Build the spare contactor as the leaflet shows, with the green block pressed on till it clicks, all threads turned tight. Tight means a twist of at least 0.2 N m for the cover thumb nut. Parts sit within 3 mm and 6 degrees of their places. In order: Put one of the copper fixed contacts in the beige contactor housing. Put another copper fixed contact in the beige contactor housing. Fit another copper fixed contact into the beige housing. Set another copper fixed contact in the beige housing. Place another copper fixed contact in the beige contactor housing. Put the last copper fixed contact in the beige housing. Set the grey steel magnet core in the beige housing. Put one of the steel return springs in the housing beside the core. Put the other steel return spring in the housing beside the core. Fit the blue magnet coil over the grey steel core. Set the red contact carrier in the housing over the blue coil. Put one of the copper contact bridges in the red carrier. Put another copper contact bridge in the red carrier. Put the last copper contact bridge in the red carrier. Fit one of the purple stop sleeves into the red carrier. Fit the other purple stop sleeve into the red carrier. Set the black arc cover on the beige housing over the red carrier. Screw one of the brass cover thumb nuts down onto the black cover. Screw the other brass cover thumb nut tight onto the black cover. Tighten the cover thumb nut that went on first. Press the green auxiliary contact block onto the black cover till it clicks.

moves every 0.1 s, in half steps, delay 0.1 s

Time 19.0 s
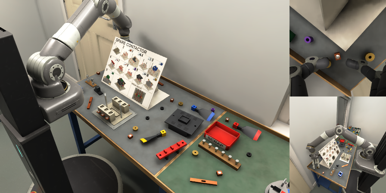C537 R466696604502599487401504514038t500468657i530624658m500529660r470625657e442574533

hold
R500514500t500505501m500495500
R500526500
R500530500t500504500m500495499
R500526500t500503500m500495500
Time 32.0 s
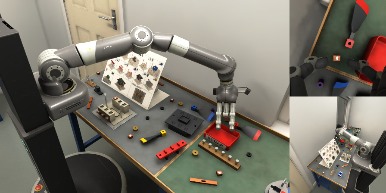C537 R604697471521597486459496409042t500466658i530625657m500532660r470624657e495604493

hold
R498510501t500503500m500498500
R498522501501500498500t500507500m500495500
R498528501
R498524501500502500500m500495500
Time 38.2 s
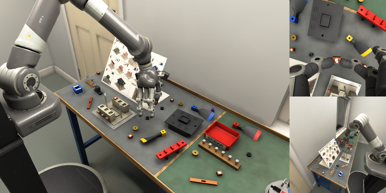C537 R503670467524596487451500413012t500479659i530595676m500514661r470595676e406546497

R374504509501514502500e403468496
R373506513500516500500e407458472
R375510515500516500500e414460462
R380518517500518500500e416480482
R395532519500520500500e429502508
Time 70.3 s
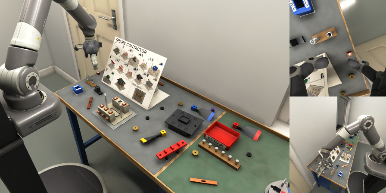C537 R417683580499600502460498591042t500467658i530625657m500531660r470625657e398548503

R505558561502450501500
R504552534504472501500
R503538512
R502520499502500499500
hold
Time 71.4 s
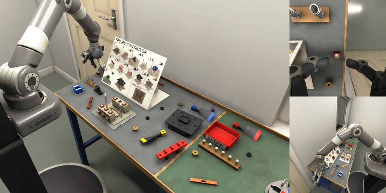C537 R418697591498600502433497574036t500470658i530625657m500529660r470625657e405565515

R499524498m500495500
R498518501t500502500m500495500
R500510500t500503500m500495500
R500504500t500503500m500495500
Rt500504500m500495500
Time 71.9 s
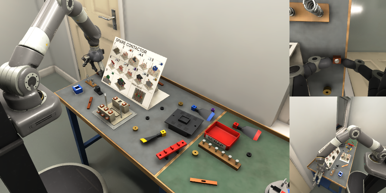C537 R417703591498600502431497572024t500474658i530625657m500521660r470625657e406568517

R500500500500498500500t500504500m500495500
Rt500504500m500495500
Rt500504500m500495500
Rt500505499m500498500
Rt500502498i500498501m500496498r500499501
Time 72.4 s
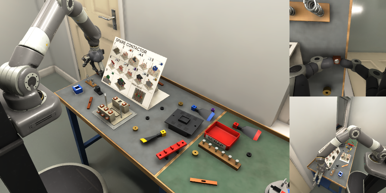C537 R417703591498600502430497572013t500478659i530625657m500515661r470625657e406568517

Ri500496504m500495497r500497503
Rt500503498i500493506m500493497r500495504
Rt500504498i500492506m500492497r500494505
R499498498t500505498i500493506m500492496r500494505
R498482494500504500500i500493505m500491496r500492506
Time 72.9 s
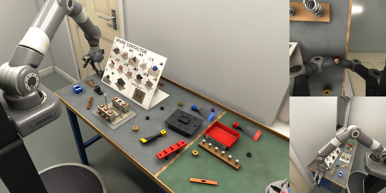C537 R417703591498600502430497572012t500479658i530617663m500514661r470619662e406568517

R496462487500508500500t500506497i500493505m500491495r500493505
R493446460500524500500t500507497i500496503m500490495r500494504
R489440430500540500500i500494503m500489494r500493504
R495438408498548501500t500508496i500495503m500488494r500492505
R505442393496550499500i500495503m500487493r500492505
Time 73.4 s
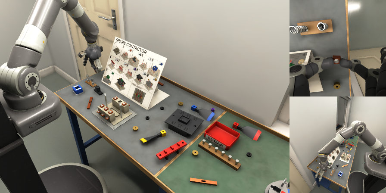C537 R416693582498600503445496583012t500479659i530610669m500514661r470610668e402556509

R522452386496548499500i500493504r500492505
R532460385496542501500
R544466385496538501500
R554472389496536501500i500496502r500498501
R559476392496536501500
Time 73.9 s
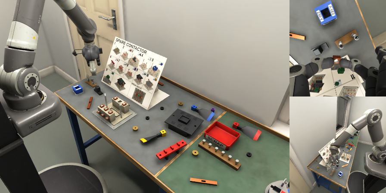C537 R424679549500600502488498599012t500479659i530600674m500514661r470600675e398535485

R563480393496540501500i500496502r500498500
R570482395496546501500
R575486398496550501500r500498501
R580492402496548501500i500498500r500497501
R583500406496548501500
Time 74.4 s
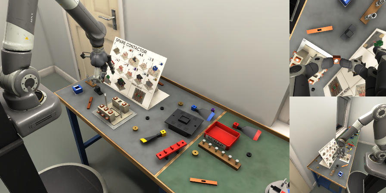C537 R443674520499600501530500595012t500479659i530596676m500514661r470597675e401530471

R583512412496548501500
R577526420496546501500e537514512
R564536438496540501500e541520521
R546540458498530499500e541522520
R526540476499516498500e532520518
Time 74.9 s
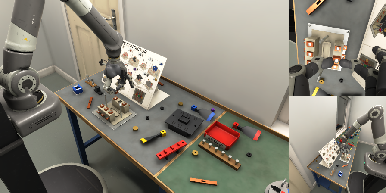C537 R461679500497600499565503576012t500479659i530595676m500514661r470594676e409533472

R508534491499506498500e521516515
R500518500e509510510
R499504502
hold
hold
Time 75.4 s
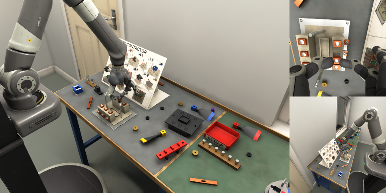C537 R465686497497600499571503571012t500479659i530595676m500514661r470594676e414536475

R498506501504500499500
R498510501506500500500
R498512499
R499512498
R498512501
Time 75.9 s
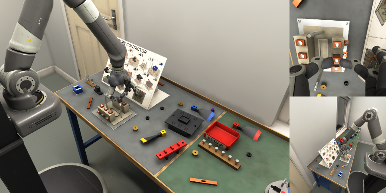C537 R465688497498600501570501571012t500479659i530595676m500514661r470594676e416536474

R500510500
hold
hold
R500500500
hold
Rt500506497m500490495
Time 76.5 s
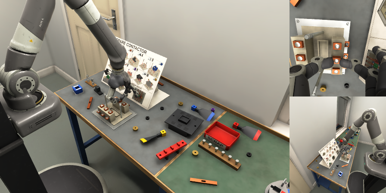C537 R464690497497600501570501571012t500479659i530595676m500514661r470594676e417538475

R500502500t500502499m500496498
R500504500t500499500m500501500
Rt500498500m500502500
Rt500496500m500504500
Rt500493500i500510495m500509500r500510495
R500498500t500496499i500520489r500520489
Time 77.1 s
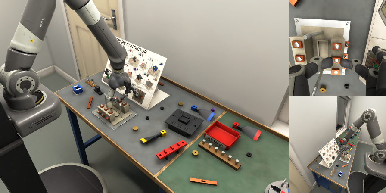C537 R465691497498600501570501571017t500476659i530595676m500517661r470594676e418538475

R500482500t500499499r500520489
R499464498i500515490r500515490
R499460498i500512491r500512491
R500468500i500510493r500509493
R501482502i500506495r500506495
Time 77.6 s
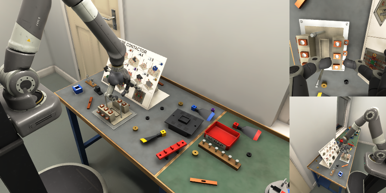C537 R464684497498600502570500571026t500474658i530618662m500523661r470618662e414535473

hold
Ri500501499
Ri500503497r500503497
Ri500505496
Rt500493508m500508507
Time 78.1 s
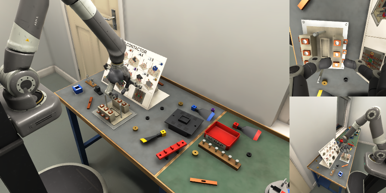C537 R465682497498600501570501571026t500474658i530622660m500523661r470621660e412534472

Rt500473519m500528517
Rt500448520i500501499m500552518
Rt500446511m500556509
Rt500459500
Rt500478496m500518497
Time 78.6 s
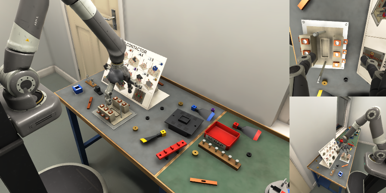C537 R465682497497600501570501571134t500423680i530625657m500580680r470622660e412534472

Rt500490497r500504496
hold
R500498500t500502499m500496500r500503497
R495488505502496501500t500511500m500488500
R491474511504490501500t500511500m500488500
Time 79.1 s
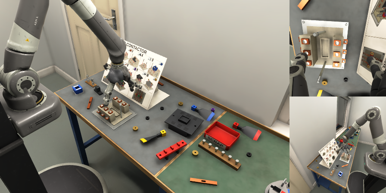C537 R464682497497600502570501571152t500410676i530625657m500587678r470621660e412534472

R479464523505478505500t500510499m500489499
R467462537509466508500t500508499m500489499
R459462547511456509500t500507500m500489500
R453466553512450513500t500507500m500488500
R448474558511448516500t500507500m500487500
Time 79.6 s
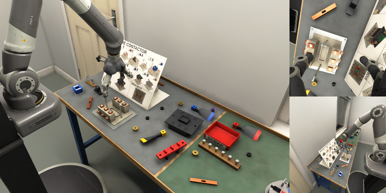C537 R456672506490599508546498589119t500425676i530625657m500567678r470621660e407530466

R447482563509448516500t500507499m500488500
R445494563507448517500t500508499m500488500
R445504563505450517500t500509499m500488500
R451516560504450520500t500509500m500488500
R457526554504448520500t500510500m500488500
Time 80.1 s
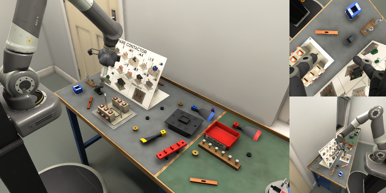C537 R440669523472596504497495600089t500436676i530625657m500549678r470621660e410532470

R462536548501448518500t500510500m500488500
R465540545499450519500t500510500m500490500
R468544542499452517500t500510500m500495500
R471544537498458513500t500512500m500497500
R477542527496468509500t500512500
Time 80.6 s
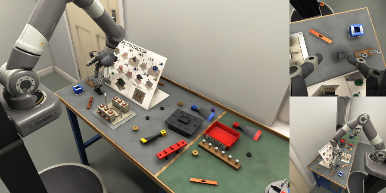C537 R430680536458589485452492587062t500450676i530625657m500535678r470621660e422546485

R484538517498480507500t500512500
R494530508499490504500t500501500i500499501m500497500e507524525
R501520502t500503499i500496503m500491498r500502498
R500510500t500501500i500499500m500499500r500504496
Rt500506499i500499501m500495499r500503497
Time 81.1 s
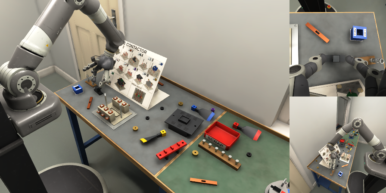C537 R427688539456587477440491580046t500460675i530622659m500529677r470620661e426555495

Rt500502500i500503498m500505501r500505496
Rt500502500i500501499m500500499
R500502500t500503501i500501499m500497501
R500512500t500504501m500496501
R500524500t500504501m500497501
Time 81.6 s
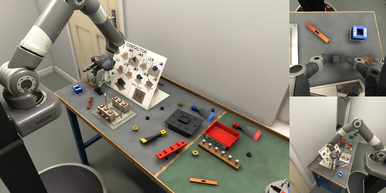C537 R427689539456587478441490580042t500464676i530622660m500528678r470623659e426555495

R500528500t500505500m500495500
R500526500t500506500m500495500
R500520500t500506500m500495500
R500512500t500506500m500495500
R502504499t500506500m500495500
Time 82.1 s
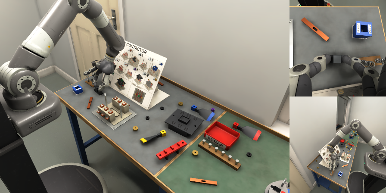C537 R427696539456587478441491580026t500472676i530622659m500521678r470623659e429560498

Rt500506500m500495500
Rt500506500m500495500
Rt500505500m500500499
Rt500503499i500502498m500495498
Rt500506497i500499501m500488495r500499501
Rt500510496i500495504m500481493r500495505
Rt500511496i500492506m500481493r500491507
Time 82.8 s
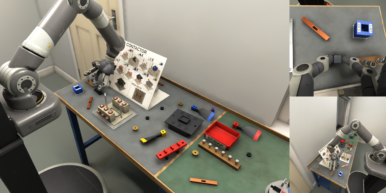C537 R427696539456587478441491580018t500477676i530621660m500518678r470622659e429560497

R500496500t500511496i500491507r500492507
R503480497i500492506r500492506
R510458491i500492505r500492505
R528438475502498499500i500494504r500495503
R548426455i500495503
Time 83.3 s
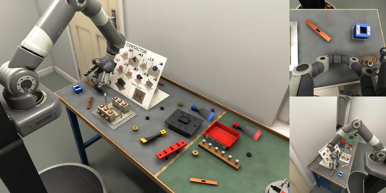C537 R430688536457587478440490579017t500478676i530607670m500517678r470604673e427554493

R559422435498496501500i500494503r500504498
R559424421498494501500
R554432412498494501500i500496502
R549438403498496501500i500495502
R550450396498496501500i500495502r500499500
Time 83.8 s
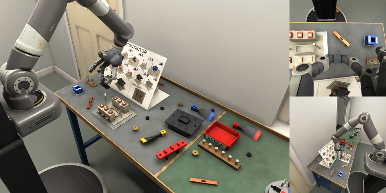C537 R444670517458588477437490577017t500477676i530601674m500517678r470608671e425544480

R547462395498494501500
R542488405497494503500i500497501r500497501
R533516420496494501500r500495503
R524554445i500498501r500494503
R514580469500496500500r500494503e539534520
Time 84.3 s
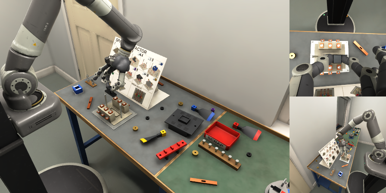C537 R455667492459587474434490574017t500477676i530595676m500517678r470603673e425538467

R504588486
R501580498r500496502
R500560500499500498500
R500540500
R500518500
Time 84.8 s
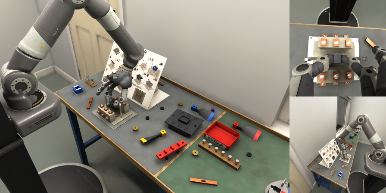C537 R457688489458587473433490573017t500477676i530594676m500517678r470597676e436548473

hold
hold
hold
hold
R500506500
R500512500501500498500
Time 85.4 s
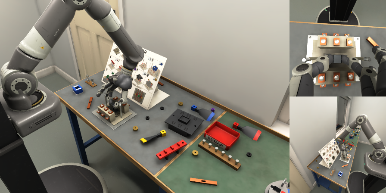C537 R457689489459587474433490573017t500477676i530594676m500517678r470596676e437550474

R502512499
R500508500
R500508500
R500508500
R500506500
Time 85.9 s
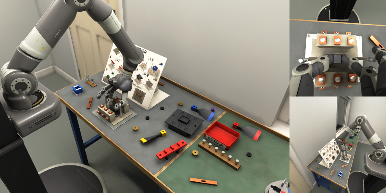C537 R457693489460588474433491573016t500477676i530594676m500517678r470596676e438551474

hold
hold
hold
R500500500t500506498m500491497
R500502500t500499500m500499500
Rt500498500m500501500
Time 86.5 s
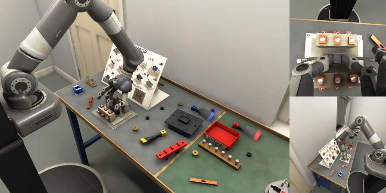C537 R457693489460588474432491573017t500477676i530595676m500517678r470596676e438551475

Rt500498500m500503500
R499502498t500497500m500504500
R499498498t500493500i500506497m500509500r500508496
R500476500t500492500i500521488m500510500r500517490
R500452500t500495500i500521488r500517490
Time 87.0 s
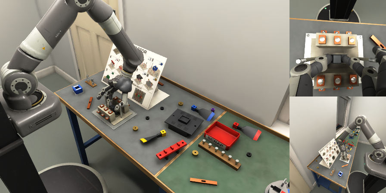C537 R457693489460588474433491573030t500471676i530598675m500524678r470600674e437550474

R499428502i500517489r500516489
R496414507500502500500i500512491r500513490
R488414524501510496500i500508493r500510492
R475426544504518493500
R460456570507528490500i500502498
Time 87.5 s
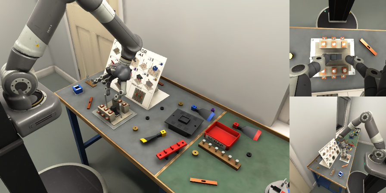C537 R455672493461589478436492577039t500468676i530622659m500530678r470623659e424538468

R449486591508538485500i500503497r500501499
R443508599507544481500i500503497
R437520601509544481500i500505496
R435524600509542481500i500503497
R434528598505540482500r500502498
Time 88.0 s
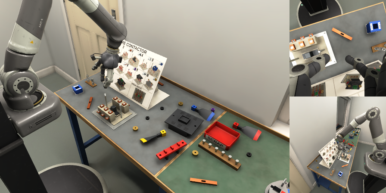C537 R441671516470595495464493593039t500468676i530620661m500530678r470623658e415534470

R430524599503540480500i500505496
R430520599502540479500i500505496
R437516593502540479500
R446518586501538481500i500503497
R455520577499532484500
